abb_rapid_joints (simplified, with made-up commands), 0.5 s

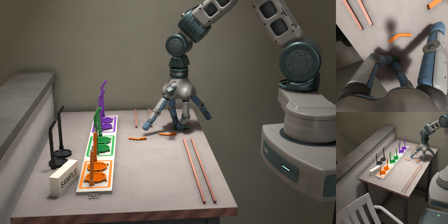R joints 106 -71 27 113 0 40 41, 315 -367 18, 1 0 -100, 25 -97 1, 2, tips 0 -10 157, 117 0 145, 0 11 158, -114 0 146. Torso joints 546. Base. Camera 658 936 494, -22 -93 -31, -97 23 0
MoveAbsJ [106.0,-71.5,27.2,112.6,0.0,39.9,41.0], v10, fine, tool0;
g_MoveTo 2.4;
Set_thumb [0.0,-10.5,157.5];
Set_index [116.7,0.0,144.6];
Set_middle [0.0,10.9,157.6];
Set_ring [-114.2,0.0,145.9];
Set_torso [546.3];
Set_base [0.0,0.0,0.0];

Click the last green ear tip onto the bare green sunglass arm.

MoveAbsJ [108.4,-73.4,26.4,114.0,0.3,39.6,2.6], v30, fine, tool0;
g_MoveTo 0.0;
Set_thumb [0.0,-7.8,156.3];
Set_index [118.9,0.0,143.0];
Set_middle [0.0,6.5,155.7];
Set_ring [-114.0,0.0,145.8];
